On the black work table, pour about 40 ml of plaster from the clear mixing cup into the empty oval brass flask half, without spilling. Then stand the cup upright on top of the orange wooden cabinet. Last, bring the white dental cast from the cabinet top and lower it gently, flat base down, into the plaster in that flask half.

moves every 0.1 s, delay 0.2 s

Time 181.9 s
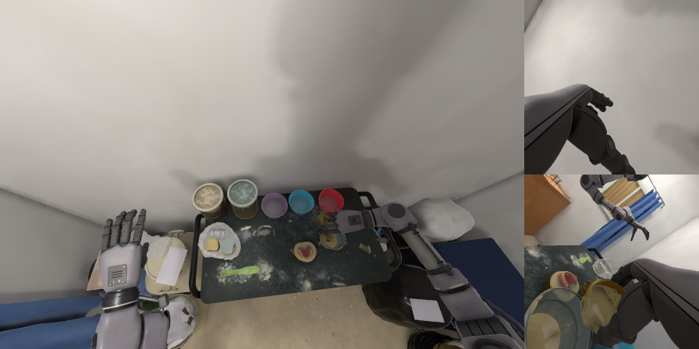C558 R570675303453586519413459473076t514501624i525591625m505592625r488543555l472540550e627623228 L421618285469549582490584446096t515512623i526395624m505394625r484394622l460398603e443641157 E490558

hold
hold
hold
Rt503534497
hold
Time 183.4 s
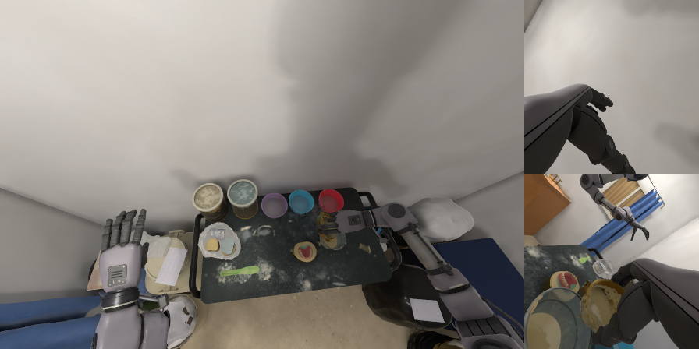C558 R570675303453586519413459473076t515501624i525591625m505592625r488543555l472540550e627623228 L421618285469549582490584446096t515512623i526395624m505394625r484394622l460398603e443641157 E490558

hold
hold
R500499500499500498500
R499500500498500496500
R498501501497500493500
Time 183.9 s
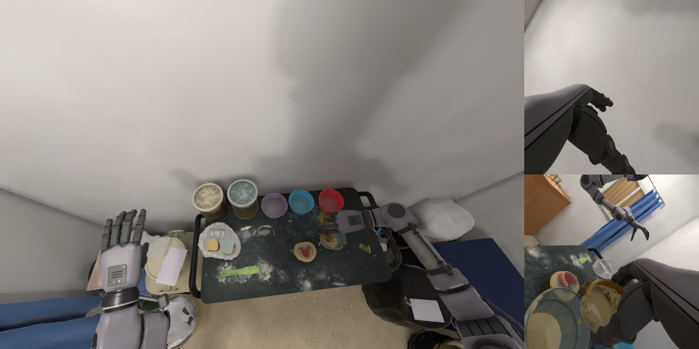C558 R570676303454587518413460473076t515501624i525591625m505592625r488543555l472540550e627623228 L421618285469549582490584446096t515512623i526395624m505394625r484394622l460398603e443641157 E490558

R498501501497500492500
R498500501497500491500
R499501501497500491500
R499501501497500492500
R499501501497500493500
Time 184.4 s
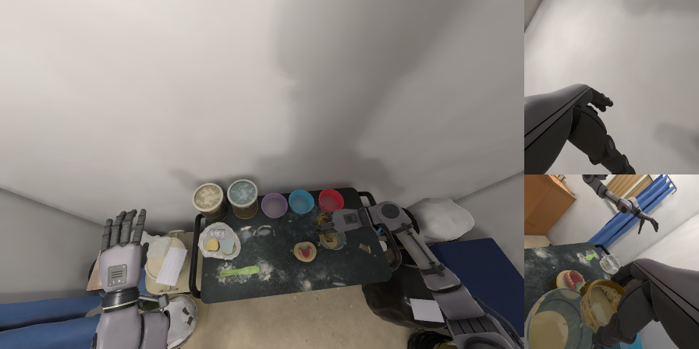C558 R569677303467593513408471475076t515501624i525591625m505592625r488543555l472540550e624626229 L421618285469549582490584446096t515512623i526395624m505394625r484394622l460398603e443641157 E490558

R499500501498500495500
R500499501499500497500
hold
R500499500
hold
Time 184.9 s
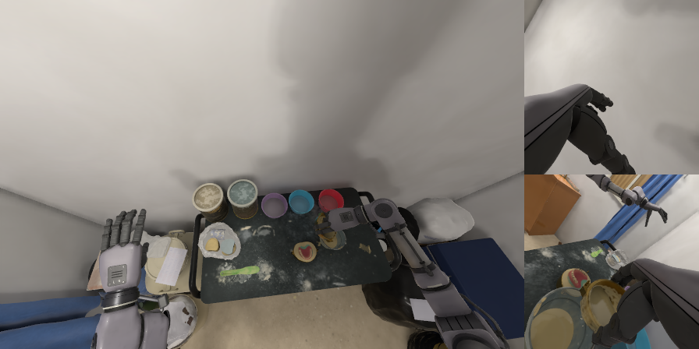C558 R569677304474596510406477476076t515501624i525591625m505592625r488543555l472540550e621629230 L421618285469549582490584446096t515512623i526395624m505394625r484394622l460398603e443641157 E490558

hold
hold
hold
hold
hold
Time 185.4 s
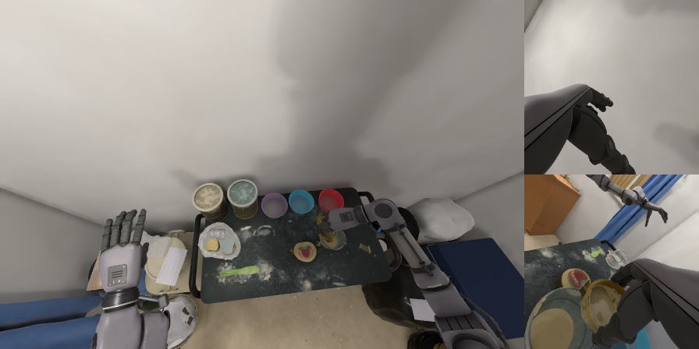C558 R569678303474596510406477476076t515501624i525591625m505592625r488543555l472540550e621629230 L421618285469549582490584446096t515512623i526395624m505394625r484394622l460398603e443641157 E490558

hold
hold
hold
hold
hold
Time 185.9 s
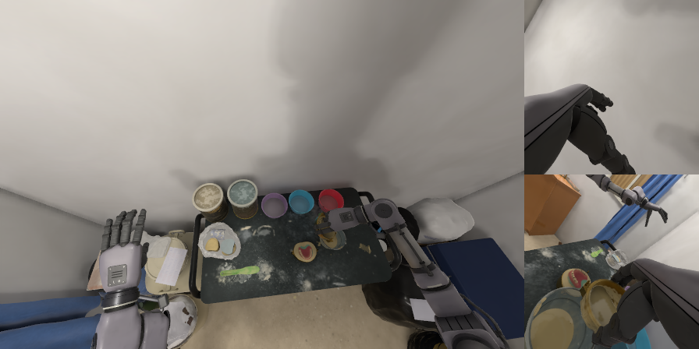C558 R569678303474596510406477476076t515501624i525591625m505592625r488543555l472540550e621629230 L421618285469549582490584446096t515512623i526395624m505394625r484394622l460398603e443641157 E490558

hold
hold
hold
hold
hold
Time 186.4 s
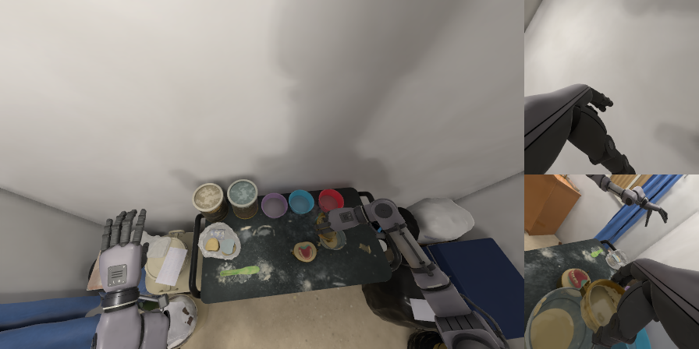C558 R569678303474596510406477476076t515501624i525591625m505592625r488543555l472540550e621629230 L421618285469549582490584446096t515512623i526395624m505394625r484394622l460398603e443641157 E490558

hold
hold
hold
hold
hold
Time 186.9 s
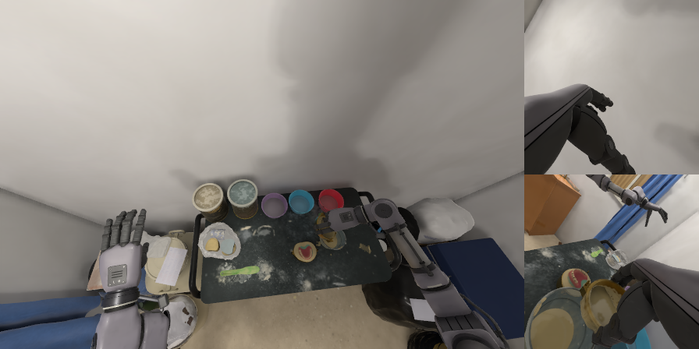C558 R569678303474596510406477476076t515501624i525591625m505592625r488543555l472540550e621629230 L421618285469549582490584446096t515512623i526395624m505394625r484394622l460398603e443641157 E490558

hold
hold
hold
Rt501534497
hold
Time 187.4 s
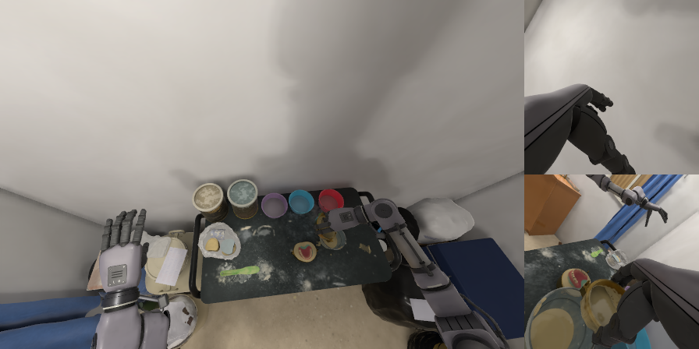C558 R569678303474596510406477476076t515501624i525591625m505592625r488543555l472540550e621629230 L421618285469549582490584446096t515512623i526395624m505394625r484394622l460398603e443641157 E490558

hold
hold
hold
hold
hold
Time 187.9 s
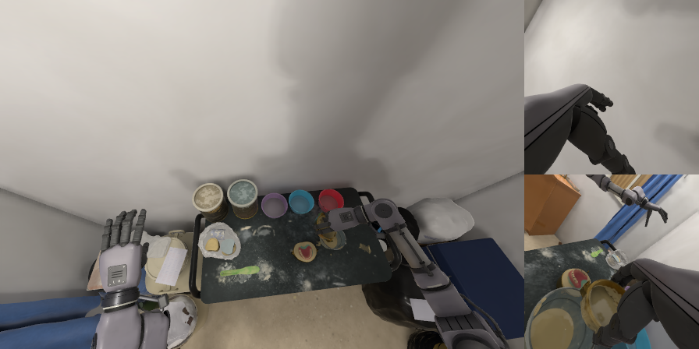C558 R569678303474596510406477476076t514501624i525591625m505592625r488543555l472540550e621629230 L421618285469549582490584446096t515512623i526395624m505394625r484394622l460398603e443641157 E490558

hold
hold
hold
hold
hold
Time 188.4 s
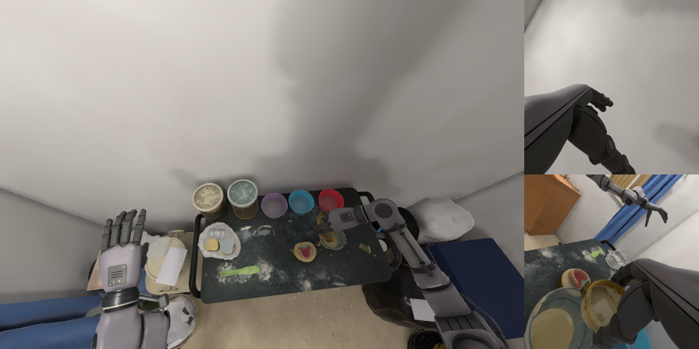C558 R569678303474596510406477476076t514501624i525591625m505592625r488543555l472540550e621629230 L421618285469549582490584446096t515512623i526395624m505394625r484394622l460398603e443641157 E490558

hold
hold
hold
Rt503534497
hold
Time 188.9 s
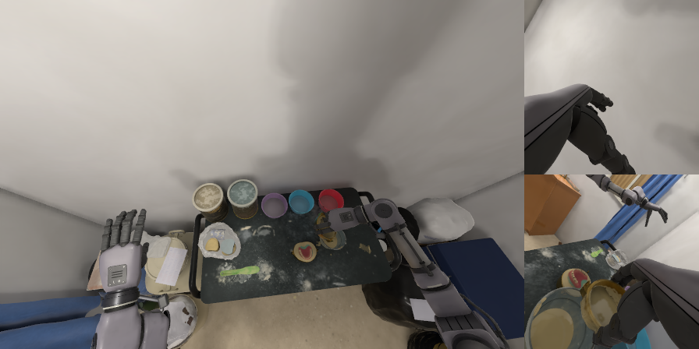C558 R569678303474596510406477476076t514501624i525591625m505592625r488543555l472540550e621629230 L421618285469549582490584446096t515512623i526395624m505394625r484394622l460398603e443641157 E490558

hold
hold
hold
hold
hold
